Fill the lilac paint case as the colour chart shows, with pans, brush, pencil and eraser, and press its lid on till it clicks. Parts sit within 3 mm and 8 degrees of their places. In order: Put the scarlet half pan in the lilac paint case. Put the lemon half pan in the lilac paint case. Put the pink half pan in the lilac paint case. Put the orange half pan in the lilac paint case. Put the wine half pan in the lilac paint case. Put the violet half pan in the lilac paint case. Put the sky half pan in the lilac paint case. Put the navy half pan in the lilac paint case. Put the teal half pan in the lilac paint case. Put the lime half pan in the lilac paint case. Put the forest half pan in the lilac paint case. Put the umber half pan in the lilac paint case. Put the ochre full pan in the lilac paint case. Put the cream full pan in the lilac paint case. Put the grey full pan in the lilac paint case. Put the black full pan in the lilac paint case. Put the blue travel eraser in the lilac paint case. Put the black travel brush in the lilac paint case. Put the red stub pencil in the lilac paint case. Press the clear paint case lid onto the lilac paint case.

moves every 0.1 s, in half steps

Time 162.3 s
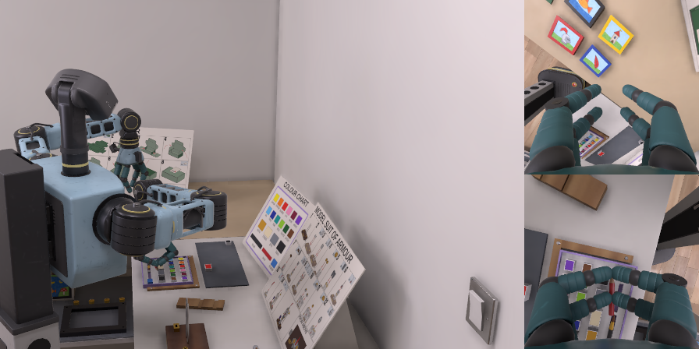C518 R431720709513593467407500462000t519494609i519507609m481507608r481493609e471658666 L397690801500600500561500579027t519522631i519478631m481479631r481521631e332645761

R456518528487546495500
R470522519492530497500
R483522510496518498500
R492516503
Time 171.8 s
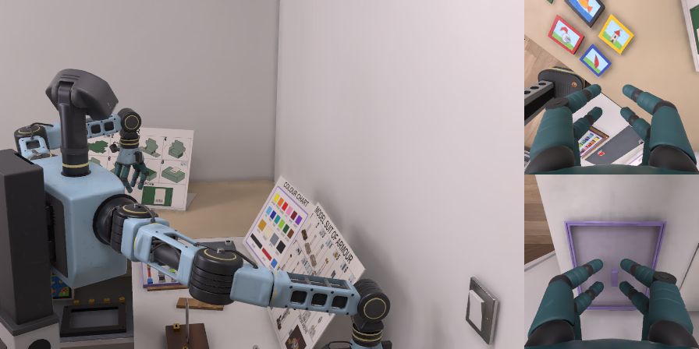C518 R558719565500600500479500598022t519481631i519520631m481519631r481480631e483650558 L397690801500600500561500579027t519522631i519478631m481479631r481521631e332645761

R495530509
R497526506
R498516502
hold
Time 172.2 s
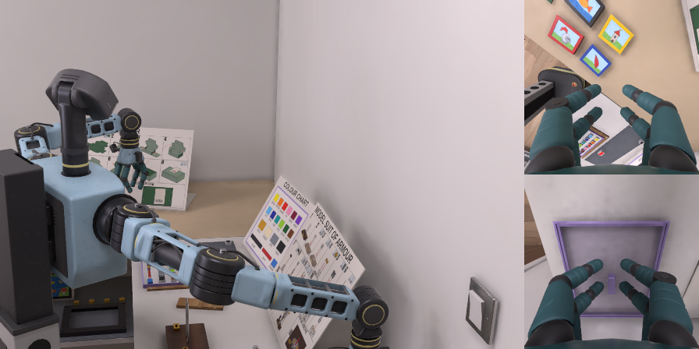C518 R558724567500600500480500598022t519481631i519520631m481519631r481480631e484650559 L397690801500600500561500579027t519522631i519478631m481479631r481521631e332645761

hold
Rt500504500i500495500m500495500r500505500
hold
Rt500504500i500495500m500495500r500505500
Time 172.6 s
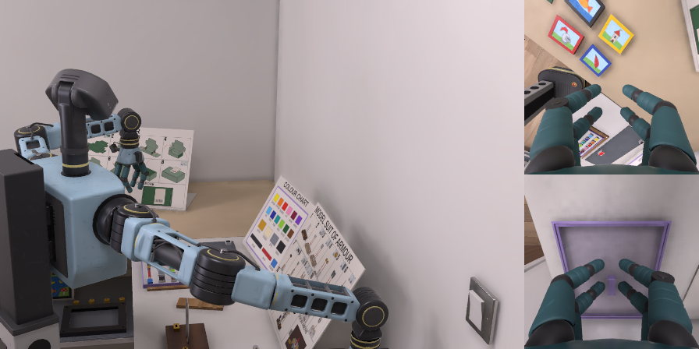C518 R558724566500600500480500598016t519484631i519517631m481516631r481483631e484650559 L397690801500600500561500579027t519522631i519478631m481479631r481521631e332645761

Rt500505500i500495500m500495500r500505500
Ri500495500m500495500r500505500
Rt500505500i500495500m500495500r500505500
Rt500505500i500495500m500500499r500500499
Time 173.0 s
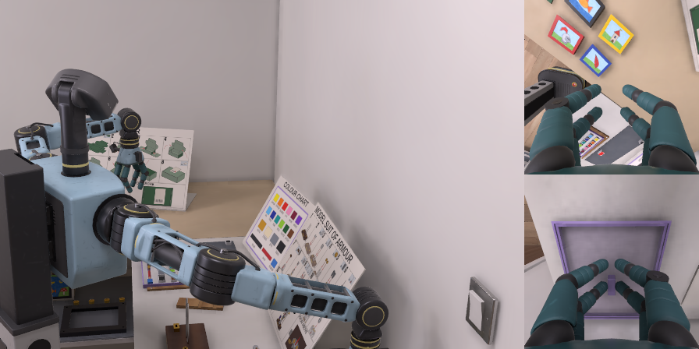C518 R558724566500600500480500598006t519489631i519511631m481512632r481487632e484650559 L397690801500600500561500579027t519522631i519478631m481479631r481521631e332645761

Rt500505500i500495500m500500499r500500499
Rt500505500i500495500
Rt500501499i500498499m500496499r500504499
Rt500503498i500494497m500491497r500509497
Rr500508497
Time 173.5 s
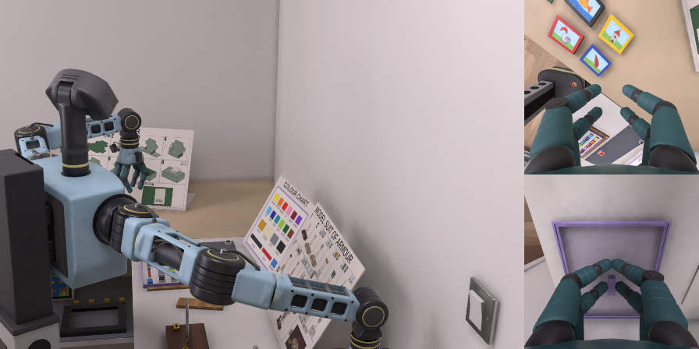C518 R558724566500600500480500598000t519494630i519506630m481512631r481488631e484650559 L397690801500600500561500579027t519522631i519478631m481479631r481521631e332645761

R498496498t500501499i500497498m500494498r500505498
R496482500
R492462501
R480428504
R469398507
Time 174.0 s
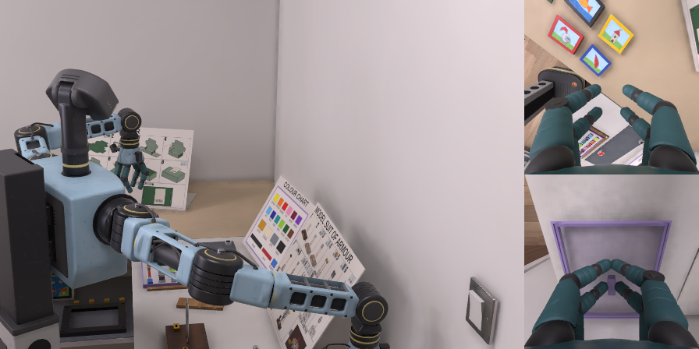C518 R557720567500600500480500598000t519493630i519506630m481512631r481487631e482650558 L397690800500600500561500579027t519522631i519478631m481479631r481521631e332645761

R453376511
R441366512e450490461
R429364509e448496461
R418368506e448502463
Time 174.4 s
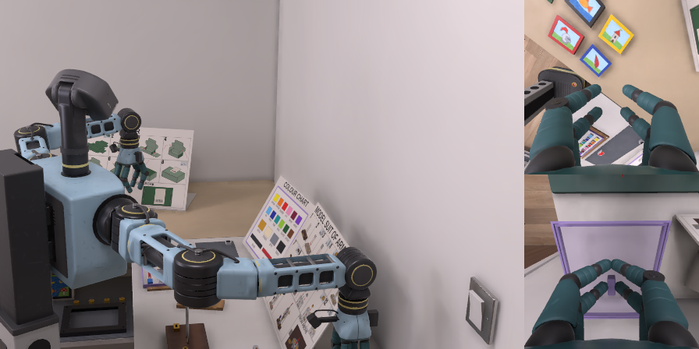C518 R550701568501600500480501598000t519493630i519506630m481512631r481487631e475648551 L397690800500600500561500579027t519522631i519478631m481479631r481521631e332645761

R406378501
R393392496
R376418488e410482458 Le500500498
R364440487e392466460
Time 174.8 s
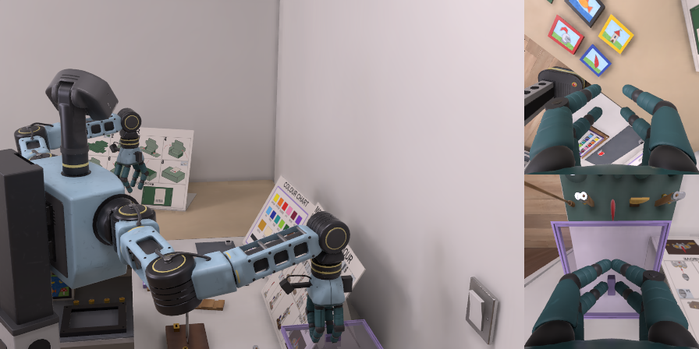C518 R535684568502600500480501598000t519493630i519506630m481512631r481487631e464648545 L397690801500600500561500579027t519522631i519478631m481479631r481521631e332645761

R362464509500498504500e384446467
R367478541500494504500e395446478
R387490581500490504500
R406496609502488504500
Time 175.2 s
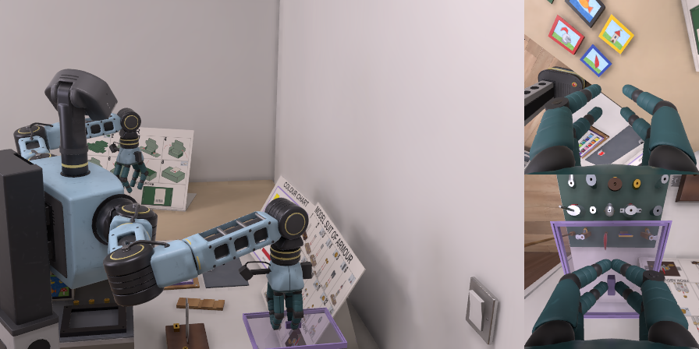C518 R515679572501600499478501598000t519493630i519506630m481512631r481487631e447641541 L397690800500600500561500579027t519522631i519478631m481479631r481521631e332645761

R426502628502486504500
R441504636502486504500
R451504643502486504500e570506513
R458506647502486502500e593512523
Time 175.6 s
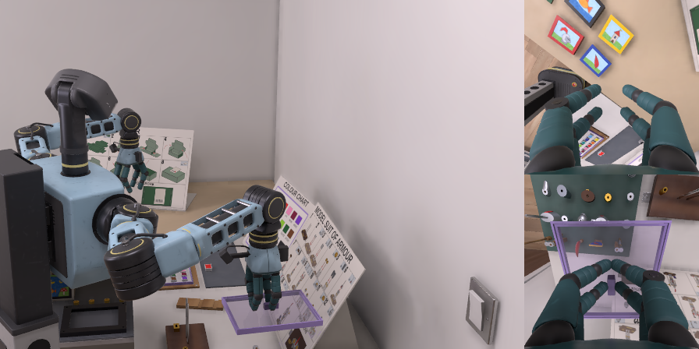C518 R505680592500600499471501596000t519493630i519506630m481512631r481487631e450639541 L397690801500600500561500579027t519522631i519478631m481479631r481521631e332645761

R462506648502486502500
R464506648502484502500
R464508646504482502500
R462510646504482502500
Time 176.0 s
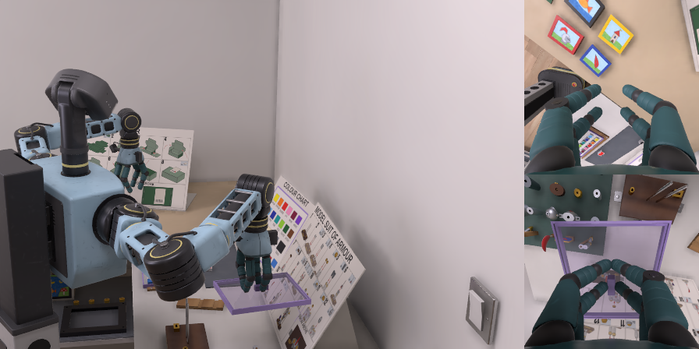C518 R500681614500600498464502593000t519493630i519506630m481512631r481487631e468642548 L397690801500600500561500579027t519522631i519478631m481479631r481521631e332645761

R455514645504480502500
R451516645502476502500
R449518641502472502500e618542625 Le500500498
R445520640502470500500e605538637
